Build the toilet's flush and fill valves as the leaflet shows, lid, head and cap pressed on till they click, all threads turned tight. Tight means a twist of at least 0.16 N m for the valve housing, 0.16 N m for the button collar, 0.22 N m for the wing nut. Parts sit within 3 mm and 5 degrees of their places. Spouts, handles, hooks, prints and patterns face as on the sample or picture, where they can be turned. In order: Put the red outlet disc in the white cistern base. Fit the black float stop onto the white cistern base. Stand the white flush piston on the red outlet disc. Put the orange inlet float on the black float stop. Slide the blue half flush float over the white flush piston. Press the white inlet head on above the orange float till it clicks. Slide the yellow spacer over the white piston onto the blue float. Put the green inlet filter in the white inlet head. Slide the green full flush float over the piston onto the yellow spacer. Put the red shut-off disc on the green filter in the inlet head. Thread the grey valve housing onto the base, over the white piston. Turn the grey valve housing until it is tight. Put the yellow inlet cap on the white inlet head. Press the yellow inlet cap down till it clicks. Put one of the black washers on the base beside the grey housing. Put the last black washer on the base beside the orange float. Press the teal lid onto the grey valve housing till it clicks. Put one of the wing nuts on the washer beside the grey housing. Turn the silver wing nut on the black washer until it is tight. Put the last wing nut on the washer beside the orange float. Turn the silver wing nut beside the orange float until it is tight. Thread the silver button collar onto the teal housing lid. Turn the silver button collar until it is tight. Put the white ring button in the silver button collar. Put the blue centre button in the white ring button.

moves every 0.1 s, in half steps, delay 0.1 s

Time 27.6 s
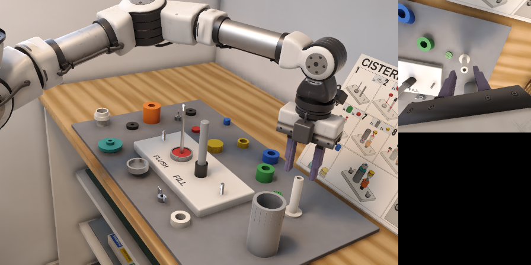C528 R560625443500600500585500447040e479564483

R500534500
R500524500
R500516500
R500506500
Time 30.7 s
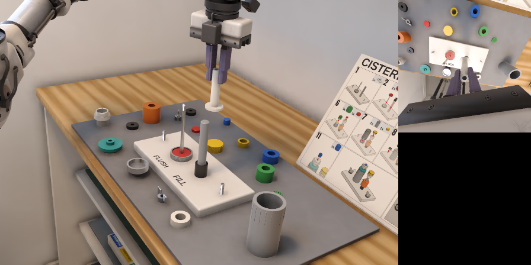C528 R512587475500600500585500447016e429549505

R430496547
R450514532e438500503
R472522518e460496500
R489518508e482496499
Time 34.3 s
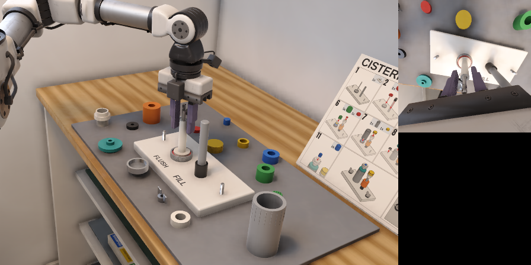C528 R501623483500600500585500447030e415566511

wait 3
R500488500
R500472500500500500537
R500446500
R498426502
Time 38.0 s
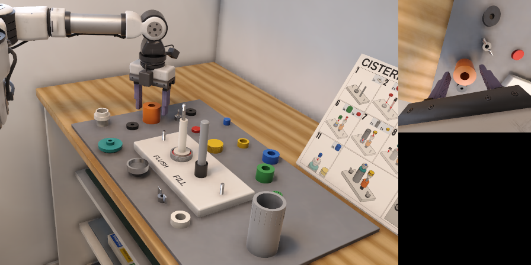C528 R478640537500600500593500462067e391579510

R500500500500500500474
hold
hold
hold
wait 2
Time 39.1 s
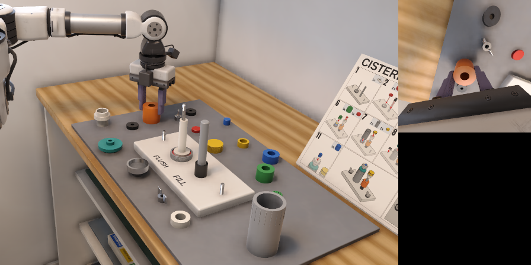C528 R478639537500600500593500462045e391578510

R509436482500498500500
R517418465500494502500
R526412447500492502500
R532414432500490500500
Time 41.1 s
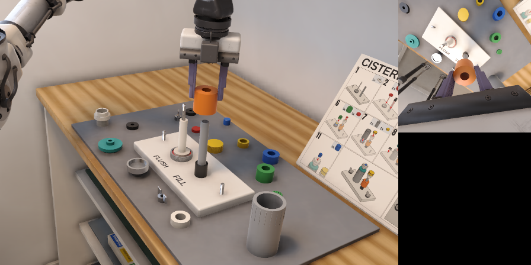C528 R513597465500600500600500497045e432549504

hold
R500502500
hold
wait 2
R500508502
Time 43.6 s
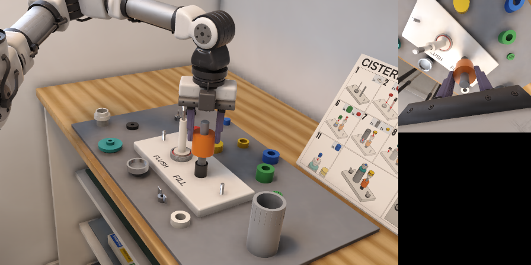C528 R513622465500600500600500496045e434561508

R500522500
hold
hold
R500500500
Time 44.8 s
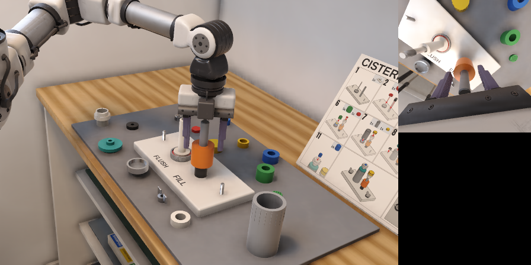C528 R513621465501600500600499496060e433560508

R509420507496494501500
R520422513494488501500
R536440523490480502500
R545462530488474500500
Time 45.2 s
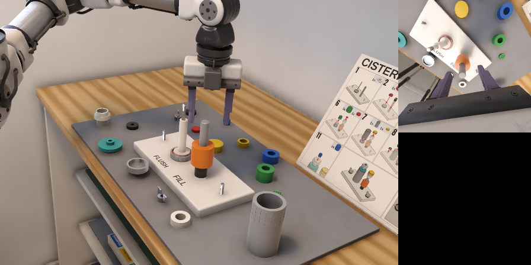C528 R516606468501600496600500504060e434554506

R552486537484470498500
R554502538483468496500
R556514538483466496500
R556520538485466494500
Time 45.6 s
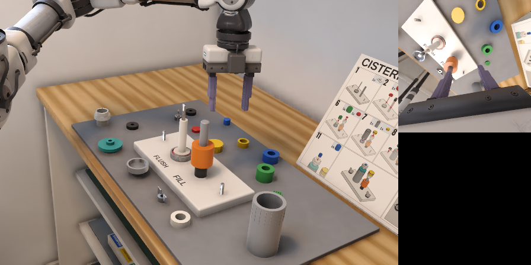C528 R527605475504599486597500526060e438558506

R558530538485466494500
R557536540485466492500
R556542538485466492500
R556546538486466490500
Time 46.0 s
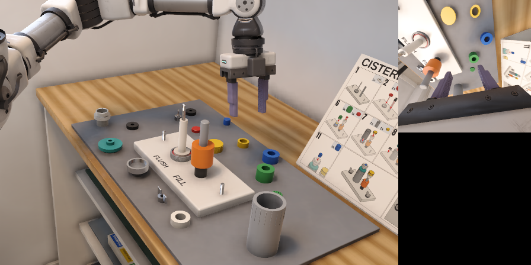C528 R539612483513596477588500548060e442565507

R558554538486466490500
R557562540488466490500
R554568536488470490500
R545570531490474489500
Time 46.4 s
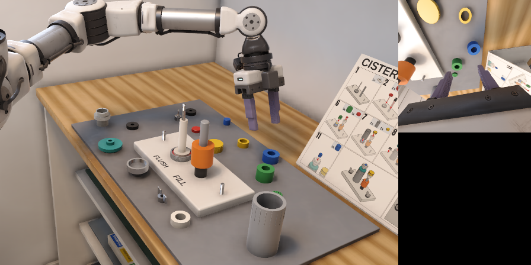C528 R550624491525593472574500567060e445575507

R534564521493480491500
R520552513497488494500
R509536507500494498500
R503522504
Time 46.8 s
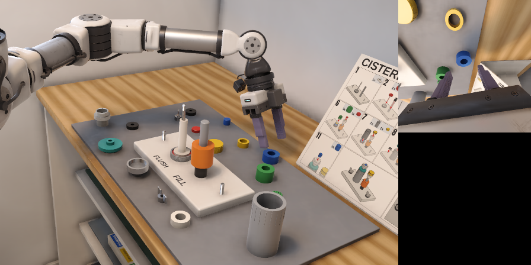C528 R555636494531591472567500574060e446582507

hold
hold
hold
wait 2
R500508500
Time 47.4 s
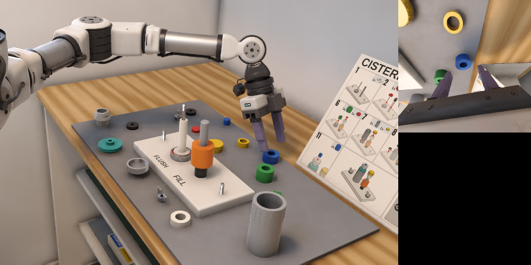C528 R555637494531591472567500574060e446582507

R500518500
R500530500
R500534500
R500528498
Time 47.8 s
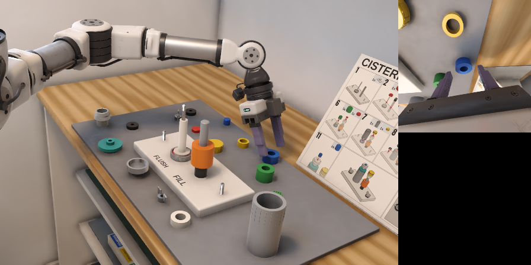C528 R555642494531591472567500574060e446585507

R500518500
hold
R500502500
hold
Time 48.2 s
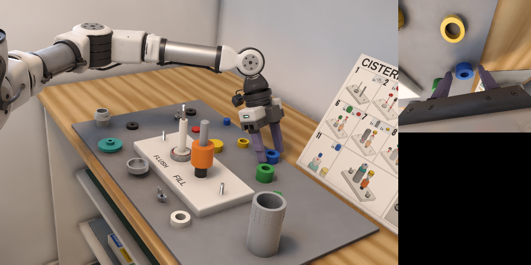C528 R555644494531591472567500574060e446586507

R500500500500500500475
hold
R500500500
hold
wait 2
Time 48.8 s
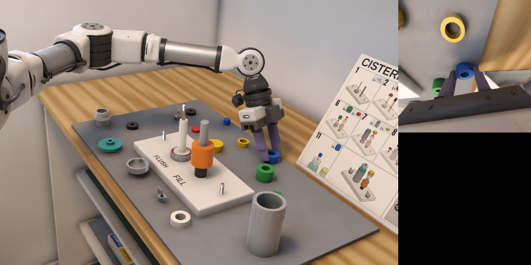C528 R555644494531591472567500574039e446586507

hold
R500500500500500500494
R500494500
R498484500
R488464498
R471444494
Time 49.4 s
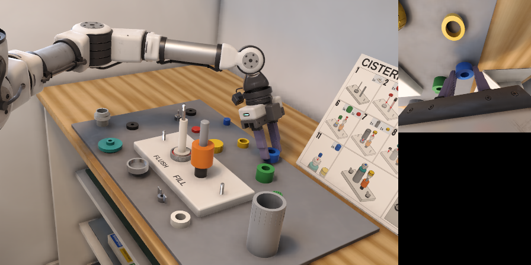C528 R554641494531591472567500574039e446584508

R452428491
R437420487
R425420483498500500500
R420422482
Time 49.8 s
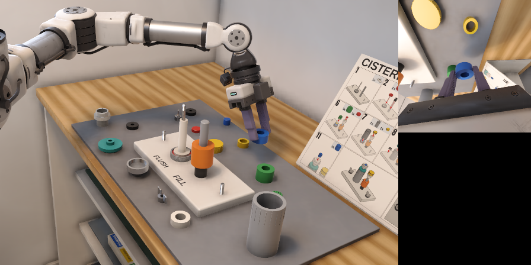C528 R542625491532591473567499574039e434576511

R416426482
R414430483
R410434481
R408436482
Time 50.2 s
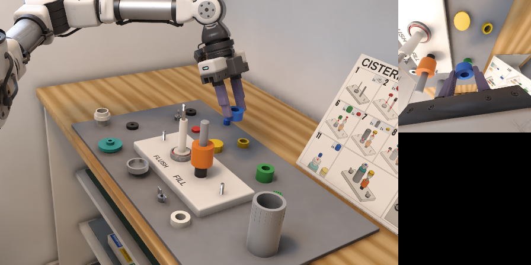C528 R525611488532591472567499574039e417569512

R410440481
R410448481
R420464482
R433484486e437492487
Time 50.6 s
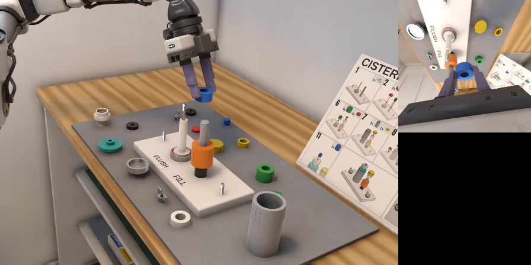C528 R508600484532591472567499575039e401565510

R456500491
R477510495
R493512497
hold
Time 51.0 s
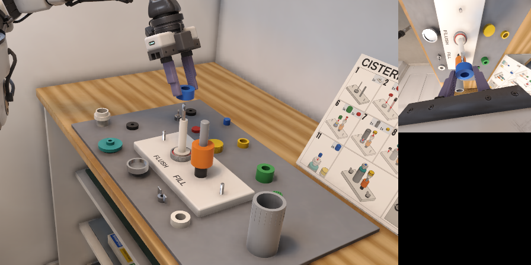C528 R501601483532591471567500574039e395565509

R500502500
hold
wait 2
R500510500
R502524500
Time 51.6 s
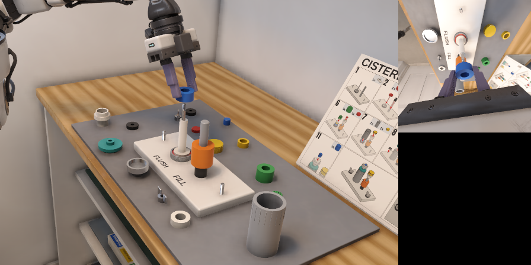C528 R501602483532591471567500574039e395565509

R502544500
R500556500
R500550498
R500538500
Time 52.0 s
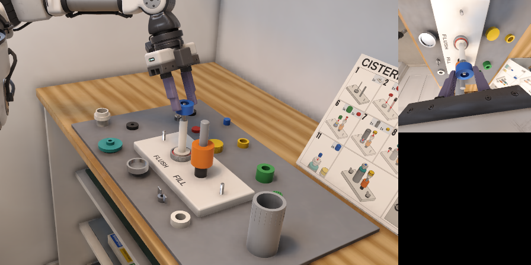C528 R502612482531590471567500574039e394570510

R500524500
R500514500
R500506500
hold
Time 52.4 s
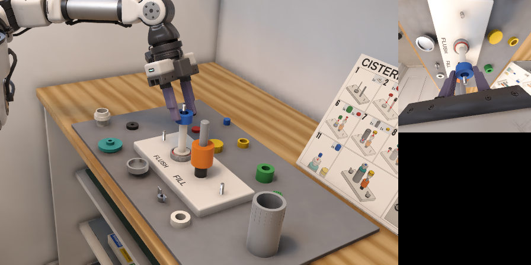C528 R502615482532591471567500574039e394571510

hold
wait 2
R500512500
R500528500
R500550498
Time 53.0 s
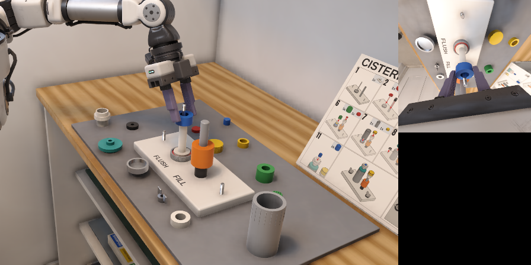C528 R502618482531591471567500574039e394573510

R500564500
R500568500
R500562500502500500513
R498544500
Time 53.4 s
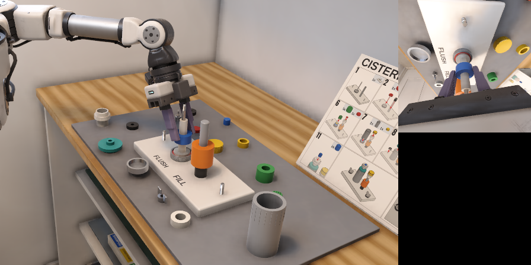C528 R502631482531591472567500574039e394579510

R500526500500500500500
R500510500
hold
hold
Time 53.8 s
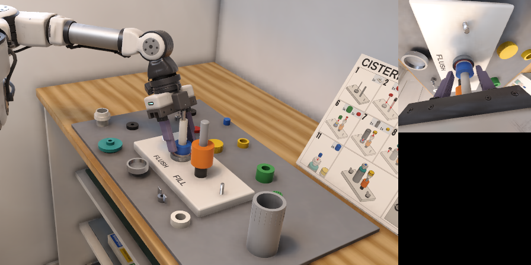C528 R502634482531591472567500574052e394580510

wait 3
R498488502
R493476505
R473466520505500503500
R451462538507500509500
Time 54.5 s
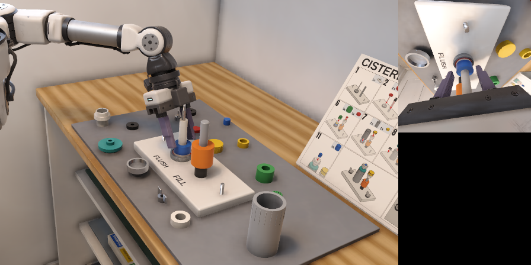C528 R499630484531591473567500574052e392578510

R432466557510500513500
R419476567512500514500
R412486570515500516500
R410492572515500516500
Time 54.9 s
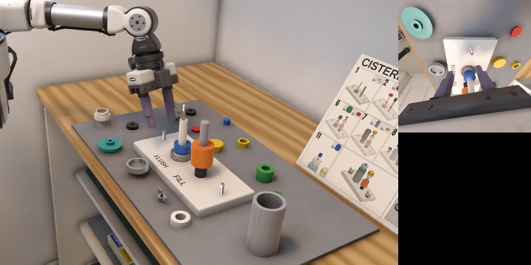C528 R484625496522596480567500574052e381571505

R412496572515500516500
R412502572515500516500
R412506572515500516500
R412510570513500516500
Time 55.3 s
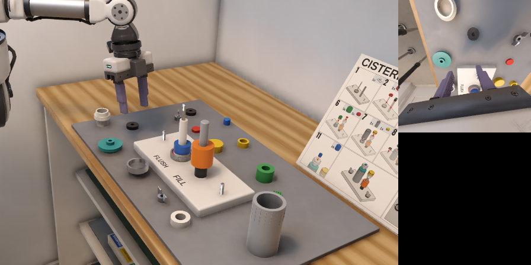C528 R466625511512599490567500574052e370567500

R415514568512500514500
R421518563512500514500
R437522550510500513500
R453522538507500509500
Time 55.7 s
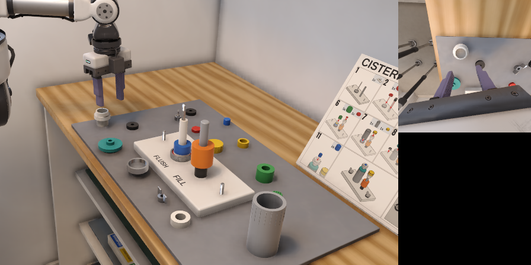C528 R450628523502600498567500574052e364566495

R475520522505500505500
R487516510
R496510503
hold
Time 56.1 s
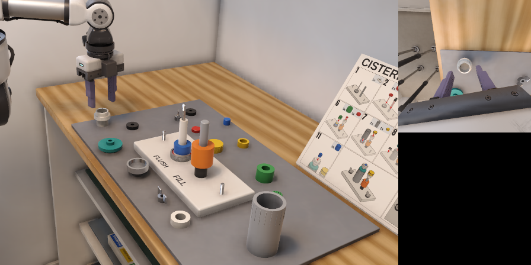C528 R446632526500600500567500574052e362567494

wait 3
R502508500
R502516500
R502526500
R500530500
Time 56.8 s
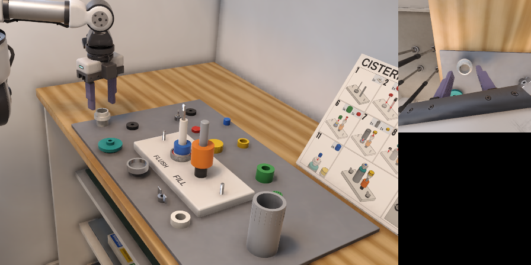C528 R446634526500600500567500574052e362568495

R500526500
R500516500
R500508500
hold
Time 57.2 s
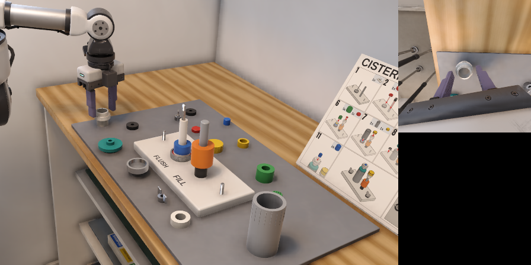C528 R446638526500600500567500574052e363570495

hold
R500500500500500500466
hold
hold
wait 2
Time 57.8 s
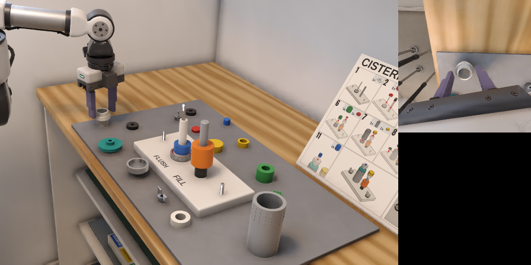C528 R446639526500600500567500574039e363570495

hold
R500498500
R500488500
R504474497
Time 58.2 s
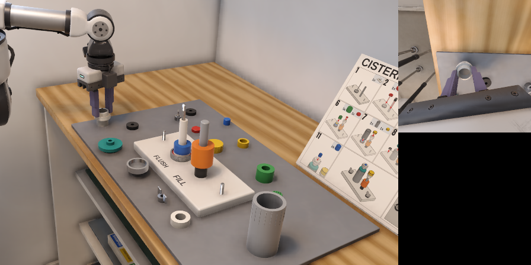C528 R446638526500600500567500574031e363570495

R512454488
R527436476
R543426461
R555424449
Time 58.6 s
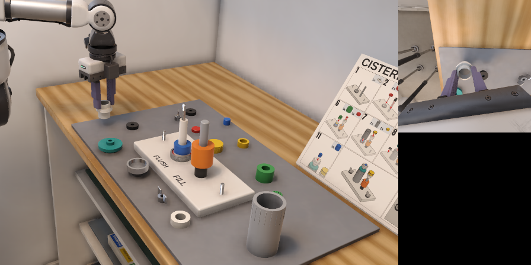C528 R450628523500600500567500574031e365563495

R562430440
R567434437
R569440435
R573444434
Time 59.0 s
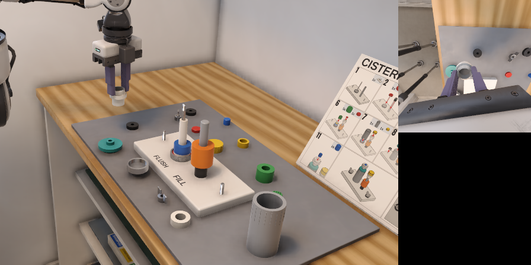C528 R463614511500600500567500574031e375554498

R573450432e567490528
R575452432e573496529
R575456432
R576456430e586484519
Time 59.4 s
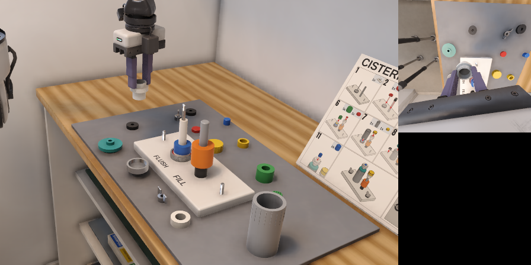C528 R478604497500600500567500574031e390551503

R578460427e592494520
R578466427e595492514
R578470427
R578474427e601490501
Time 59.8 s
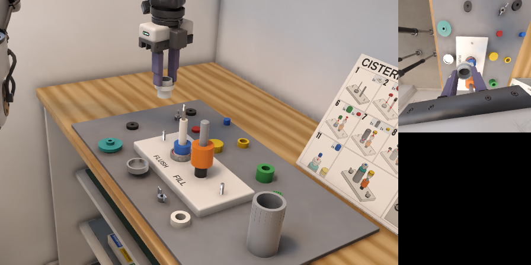C528 R494596483500600500567500574031e410548505

R578482429e604506502
R573496434500500498500e597508497
R557510449
R539520464
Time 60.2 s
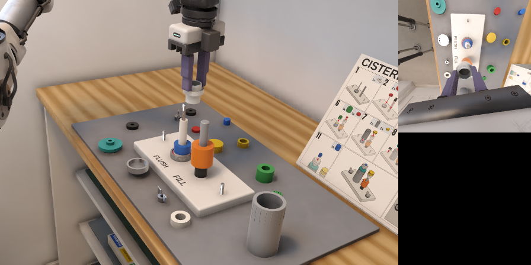C528 R509593469500600500567500574031e429548505

R521522481
R509518493
R502510498
hold
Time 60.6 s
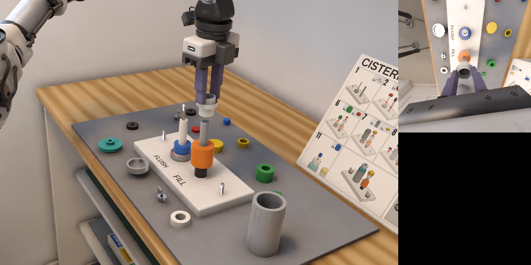C528 R513597465500600500567500574031e432549504

hold
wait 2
R500506500
R500514500
R500518498
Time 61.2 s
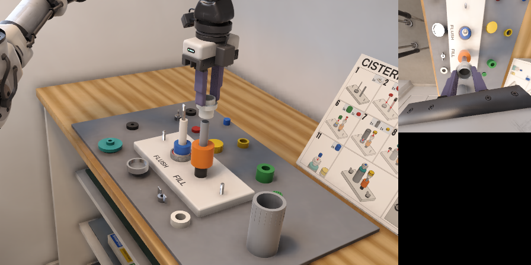C528 R513598465500600500567500574031e432550505

R500516498
R500514500
R500510502
R500506500
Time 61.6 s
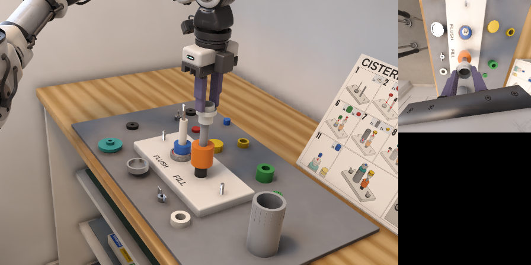C528 R513601465500600500567500574031e432551505

hold
R500500500
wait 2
R500508500
R500516500
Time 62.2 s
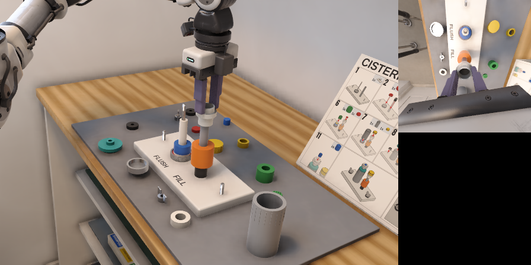C528 R513602465500600500567500574031e432551505

R500520500
R500522500
R500526502
R500522502
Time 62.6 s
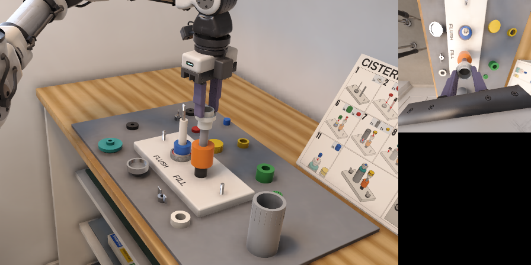C528 R513604465500600500567500574031e432552506

R500528502
R502532502
R502536502
R502536502
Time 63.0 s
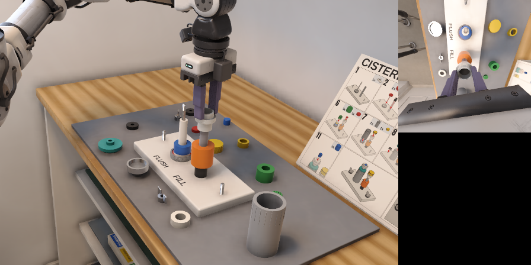C528 R513606465501600500567499574031e433553506

R500532502
hold
hold
R500520502
R500508502
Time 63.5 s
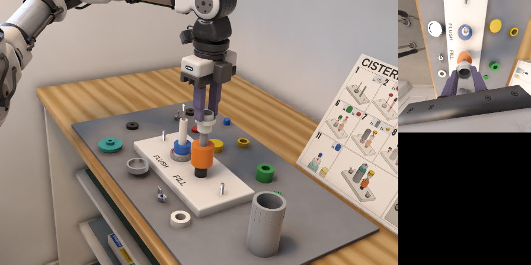C528 R513606465501600500567499574031e432553506

R500502502
R500498500
hold
hold
R500498500500498502513
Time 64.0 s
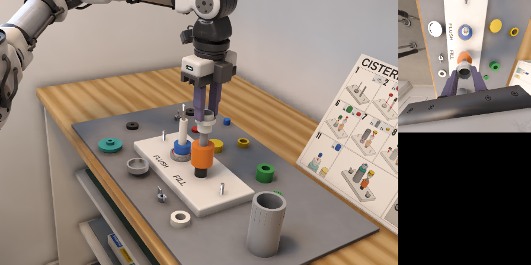C528 R513606465501600500567500574031e432553506

hold
hold
R500498500500500500500
hold
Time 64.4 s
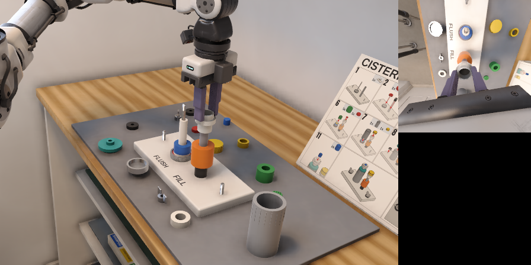C528 R513605465500600500567500574044e433553506

hold
R500494502
R500482502
R505468509500500498500
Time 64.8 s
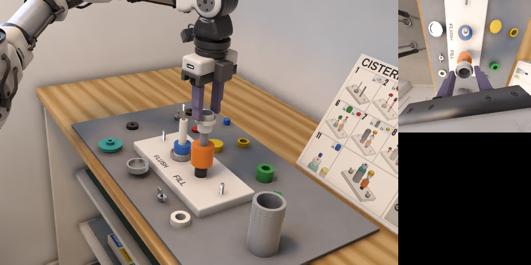C528 R513604465500600500567500575044e432552505

R516460524495500495500
R530470548490500489505
R541498573486500486500
R550528587485500482500
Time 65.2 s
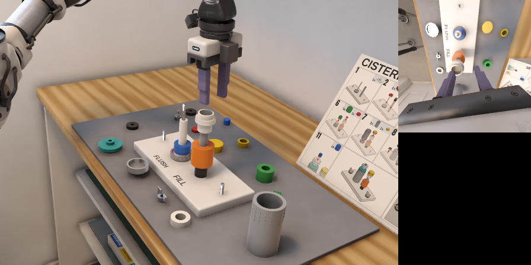C528 R518598474506600494567500574049e430554507

R552548589485500482500
R552558585485500482500
R551566581485500482500
R548574578485500482500
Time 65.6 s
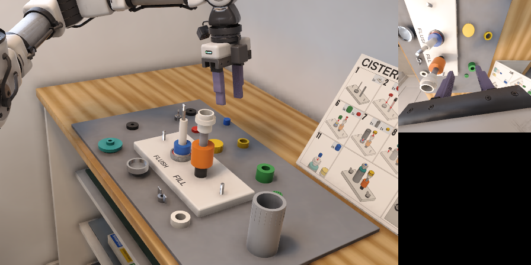C528 R528609491518597483567500574049e429568511

R546580574487500484500
R541584567488500486500
R537586559490500485500
R529582546492500489500
